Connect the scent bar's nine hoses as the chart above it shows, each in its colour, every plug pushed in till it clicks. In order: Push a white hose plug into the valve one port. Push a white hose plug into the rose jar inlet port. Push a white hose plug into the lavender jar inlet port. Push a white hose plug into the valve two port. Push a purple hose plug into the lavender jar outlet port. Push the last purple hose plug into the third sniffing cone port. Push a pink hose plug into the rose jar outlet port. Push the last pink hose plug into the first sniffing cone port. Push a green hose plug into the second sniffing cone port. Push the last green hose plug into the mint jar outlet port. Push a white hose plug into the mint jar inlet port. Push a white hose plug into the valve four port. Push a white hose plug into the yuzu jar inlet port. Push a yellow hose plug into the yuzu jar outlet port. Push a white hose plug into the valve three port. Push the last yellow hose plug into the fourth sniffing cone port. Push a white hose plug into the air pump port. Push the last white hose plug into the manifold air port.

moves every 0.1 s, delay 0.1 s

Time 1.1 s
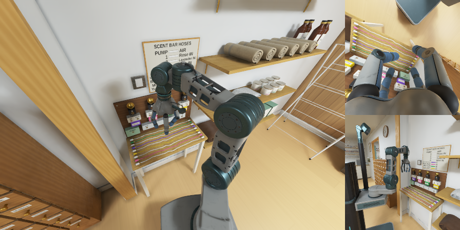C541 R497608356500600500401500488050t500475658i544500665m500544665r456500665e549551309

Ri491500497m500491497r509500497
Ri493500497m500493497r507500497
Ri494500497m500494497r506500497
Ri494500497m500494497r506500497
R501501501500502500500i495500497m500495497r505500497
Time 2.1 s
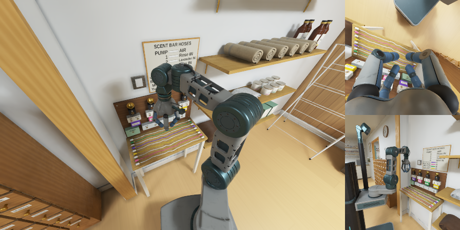C541 R498609356502600498400502495030t500475658i524500658m500524658r476500658e549551309

R506509502496512496500e489499500
R507510501496513496500e490500501
R508510500496515496500e489500500
R508511497496516495500e488500499
R508512495495517494500e487500498
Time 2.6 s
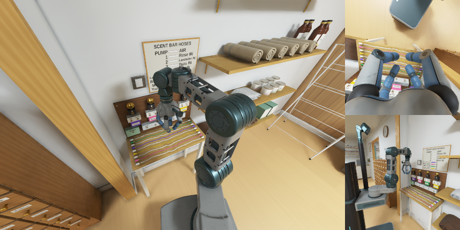C542 R502615357507599490402508518030t500475658i524500658m500524658r476500658e543551309

R508512493495518494500e485500497
R507512491494519494500e484499497
R507512488494520494500e484500496
R507513487494521494500e484500495
R507513488494521494500e484501495
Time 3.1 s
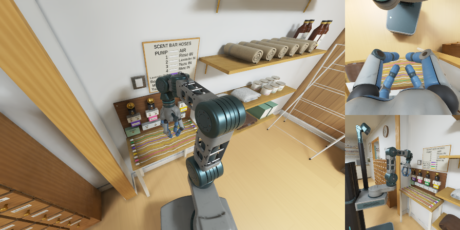C541 R507622352511597477415521548030t500475658i524500658m500524658r476500658e535551307

R506513491495522495500
R506514496496522497500
R508514503497523499500
R510515508499523500500e488501504
R512515511500523501500e489501504
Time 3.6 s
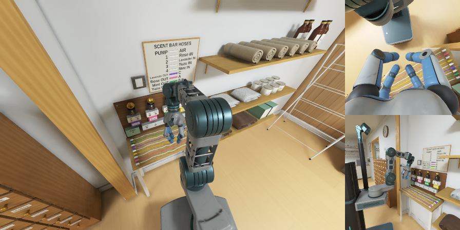C541 R510629349505593465442532575030t500475658i524500658m500524658r476500658e527551307

R514515511501523502500e492501506
R517516511501524502500e496501506
R519516509501524501500e498502505
R521515507502523501500e499502503
R522515505502522501500e500502502
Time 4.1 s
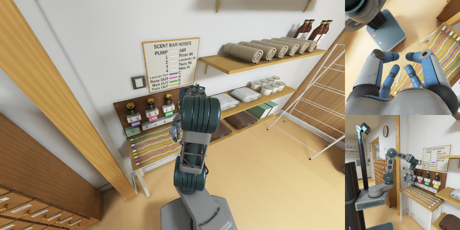C541 R518638354487593466479531593029t500475658i524500658m500524658r476500658e524552310

R524515503502521501500e502502501
R525515501502521500500e503503500
R525515499502520500500e504503499
R525514497502519500500e505503498
R525513495501518500500e506503497
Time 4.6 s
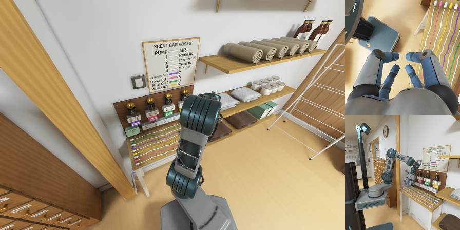C541 R530646356473594477516528595029t500475658i524500658m500524658r476500658e526553311

R524512493501517500500e506503496
R522512492502516500500e506503495
R521511492502515500500e506501494
R519509492501513500500e506502496
R517508492500511499500e505502496
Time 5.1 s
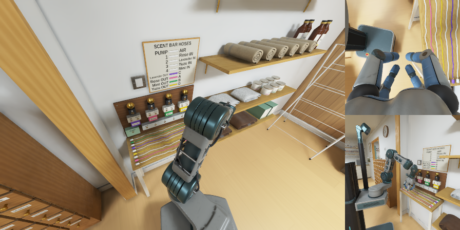C541 R542653353467594489544525586029t500475658i524500658m500524658r476500658e530555310

R514507491500510499500e503504494
R512506492501508500500
R510505494501507500500
R507504496500505499500
R504502497500503499500
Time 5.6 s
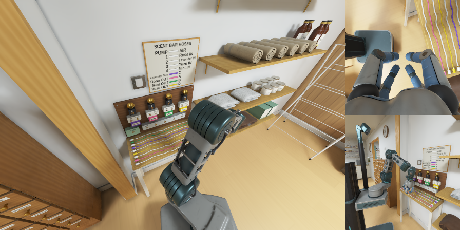C541 R549656349465594496558524578029t500475658i524500658m500524658r476500658e532556308

hold
hold
hold
R500500500
hold
hold
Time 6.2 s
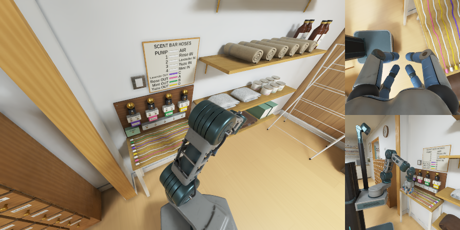C541 R550657348466594497560524576029t500475658i524500658m500524658r476500658e532556307

B500500506
B500500515
B500500527
B500500538
R499500500 B500500548
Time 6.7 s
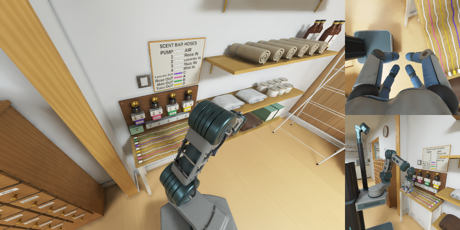C541 R550657348466594497560524576029t500475658i524500658m500524658r476500658e533556307

B500500555
B500500562
B500500568
B500500573
B500500576
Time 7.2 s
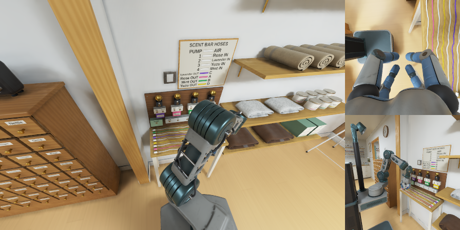C541 R550657348466594497560524576029t500475658i524500658m500524658r476500658e534556307

B500500577
B500500577
B500500576
B500500573
B500500567
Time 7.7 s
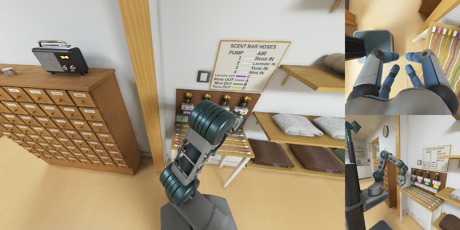C541 R550657348466594497560524576029t500475658i524500658m500524658r476500658e534556307

B500500561
B500500553
B500500545
B500500535
B500500525
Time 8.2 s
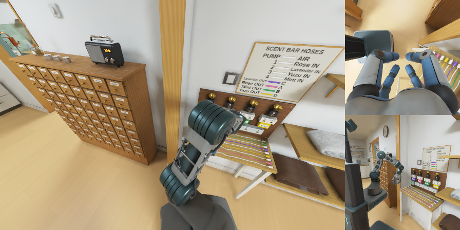C541 R550657348466594497560524576029t500475658i524500658m500524658r476500658e533556307

B500500514
R501500500 B502500504
B512500499
B526500498
B539500499
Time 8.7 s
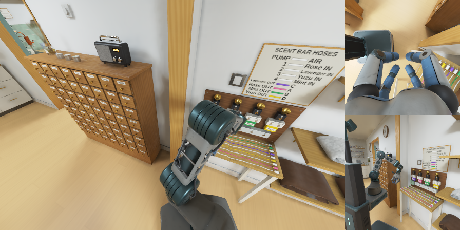C541 R550657349466594498560524576029t500475658i524500658m500524658r476500658e532556306

B549500500
B555500500
B555500500
B551500500
B542500500
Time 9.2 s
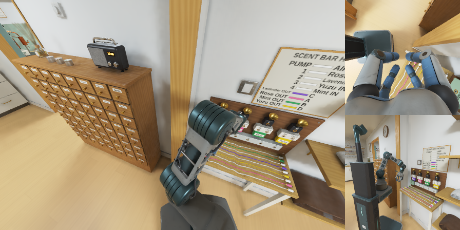C542 R550657348466594497560524576029t500475658i524500658m500524658r476500658e533556304

B529500500
B515500500
B504500495
B501500483
B502500467
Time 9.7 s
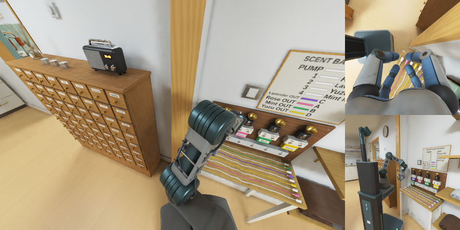C541 R550657348466594497560524576029t500475658i524500658m500524658r476500658e532556307

R501501501 B504500453
R502500500 B505500442
B505500435
B505499430
B506499429
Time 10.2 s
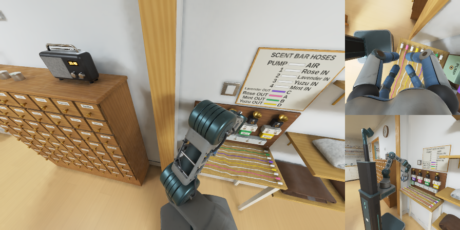C542 R551657348466594497560524576029t500475658i524500658m500524658r476500658e531556306

B506499432
B505499439
B504500449
B503500461
R499500500 B502500474
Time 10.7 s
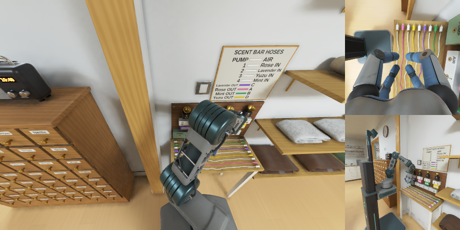C541 R551657348466594497560524576029t500475658i524500658m500524658r476500658e532556307

B501500488
R499500500
hold
hold
hold
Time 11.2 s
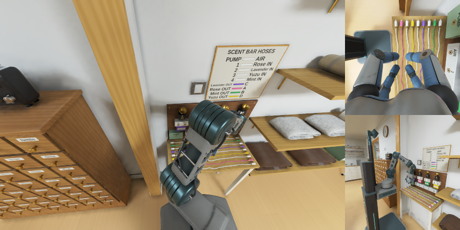C541 R551657348466594497560524576029t500475658i524500658m500524658r476500658e532556307

R497503502t500502500i499500500m500499500r501500500
R493506506
R487512512501500500500
R482518517
R476523521502500500500
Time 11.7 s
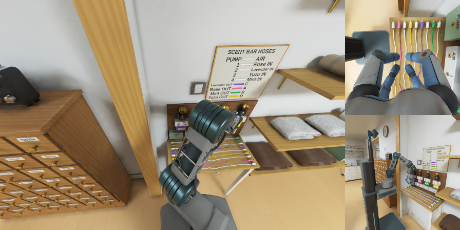C541 R547661352466594498560523576027t500477658i523500657m500523657r477500657e532557309

R473525524
R472526525502500499500
R472527526502500499500
R472527526503500500500
R472526525503500500500
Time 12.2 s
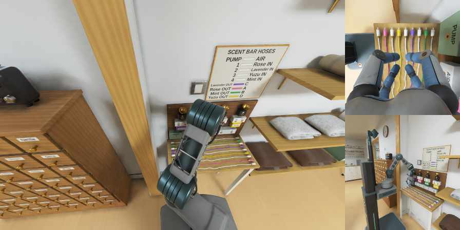C541 R532675365467594500560522577027t500477658i523500657m500523657r477500657e532562319

R472526525
R472526525502500499500
R474524523
R478520519503500500500
R485514514
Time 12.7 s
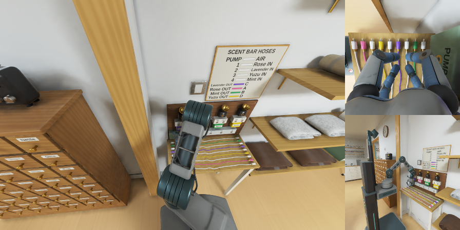C542 R518688377467594502560519578027t500477658i523500657m500523657r477500657e529571331

R491508509
R496504504
hold
hold
hold
R499501501500500499500
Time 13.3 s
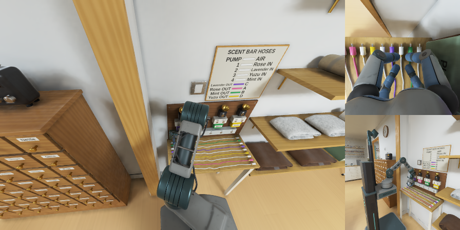C541 R514692380467594504560518578027t500477658i523500657m500523657r477500657e527574335

R497503501500500498500
R495506500501500496500
R494509500501501494500
R494510500501501494500
R494510500501500494500e486504498
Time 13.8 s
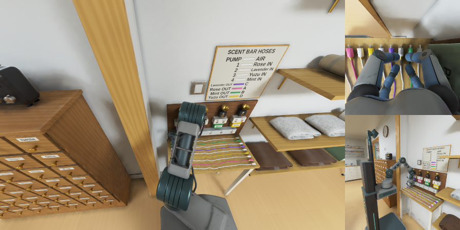C541 R513694380472596504561514578027t500477658i523500657m500523657r477500657e524575335

R496508500501500495500e488505497
R497507500500500496500
R499505500500500497500
R499504500
hold
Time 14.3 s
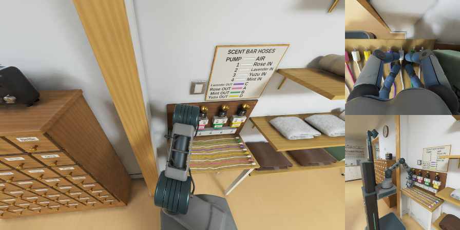C541 R511697381480598505562508578027t500477658i523500657m500523657r479500656e519576334

R499504500500500500500
Rr497500502
hold
Rr496500503
Rt500506500i495500500m500495500r501500502
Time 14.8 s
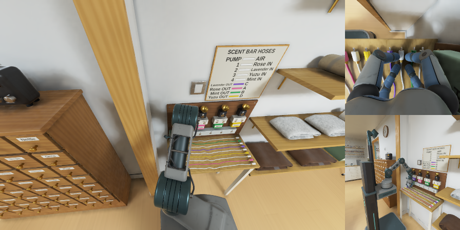C541 R511698381481598506563507578026t500477658i523500657m500523657r479500656e518576334

Rr502500501
R498503501t500506499i495500500m500495500r503500501
Rt500506499i495500500m500495500r502500501
Rt500501500i500500499m500495500r502500501
Ri501500500m500495500r503500501
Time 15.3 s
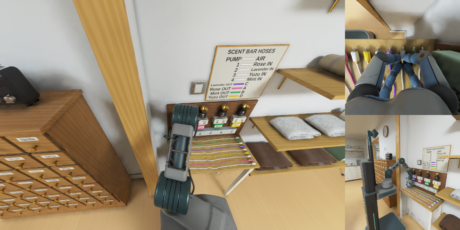C541 R511698381481598506563507578014t500484658i518500658m500517657r484500656e518576334

Rm500495500r503500501
Rm500495500r503500501
Rm500494500r504500501
Rm500493499r505500500
Rm500492499r506500500
